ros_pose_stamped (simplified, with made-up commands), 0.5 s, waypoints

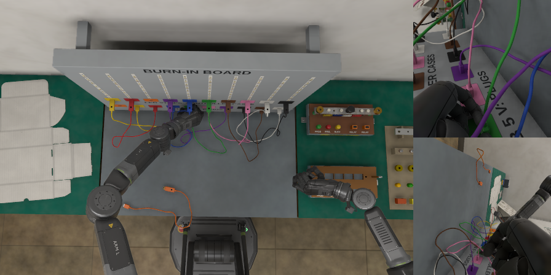R 409 -294 164, 73 34 -59, -43 90 0, 16, tips 17 25 106, 17 69 108, 7 44 74, -10 40 66, -21 39 60. L 659 116 79, 81 1 -59, 2 100 4, 5, tips 20 -32 107, 19 -58 108, 6 -45 63, -10 -43 56, -22 -42 51. Base. Camera 384 61 1275, 13 -1 -99, 1 -100 1
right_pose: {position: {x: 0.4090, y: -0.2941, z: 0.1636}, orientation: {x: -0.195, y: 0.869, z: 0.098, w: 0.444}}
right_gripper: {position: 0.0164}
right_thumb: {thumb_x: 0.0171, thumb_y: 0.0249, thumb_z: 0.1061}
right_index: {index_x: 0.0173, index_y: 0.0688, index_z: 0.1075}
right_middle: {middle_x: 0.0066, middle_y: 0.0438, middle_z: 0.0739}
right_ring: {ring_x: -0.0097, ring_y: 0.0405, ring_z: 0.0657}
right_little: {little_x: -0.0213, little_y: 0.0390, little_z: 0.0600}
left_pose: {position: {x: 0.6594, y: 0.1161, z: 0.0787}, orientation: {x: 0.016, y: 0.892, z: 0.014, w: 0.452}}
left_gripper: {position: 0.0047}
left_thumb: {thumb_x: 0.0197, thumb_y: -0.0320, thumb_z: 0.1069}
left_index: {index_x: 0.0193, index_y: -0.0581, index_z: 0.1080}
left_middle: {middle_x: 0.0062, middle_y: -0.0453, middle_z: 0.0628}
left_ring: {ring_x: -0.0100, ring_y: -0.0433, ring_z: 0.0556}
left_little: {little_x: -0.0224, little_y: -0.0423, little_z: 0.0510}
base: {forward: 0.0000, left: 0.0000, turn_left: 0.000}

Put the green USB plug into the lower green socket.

right_pose: {position: {x: 0.4121, y: -0.2944, z: 0.1621}, orientation: {x: -0.195, y: 0.869, z: 0.098, w: 0.443}}
right_middle: {middle_x: 0.0066, middle_y: 0.0438, middle_z: 0.0736}
right_ring: {ring_x: -0.0097, ring_y: 0.0405, ring_z: 0.0653}
right_little: {little_x: -0.0206, little_y: 0.0388, little_z: 0.0607}
left_pose: {position: {x: 0.6583, y: 0.1164, z: 0.0786}, orientation: {x: -0.004, y: 0.889, z: -0.012, w: 0.458}}
left_gripper: {position: 0.0000}
left_thumb: {thumb_x: 0.0198, thumb_y: -0.0511, thumb_z: 0.0964}
left_index: {index_x: 0.0220, index_y: -0.0388, index_z: 0.0960}
left_middle: {middle_x: 0.0063, middle_y: -0.0453, middle_z: 0.0629}
left_ring: {ring_x: -0.0103, ring_y: -0.0425, ring_z: 0.0558}
left_little: {little_x: -0.0220, little_y: -0.0423, little_z: 0.0511}
base: {forward: 0.0004, left: 0.0000, turn_left: -0.001}
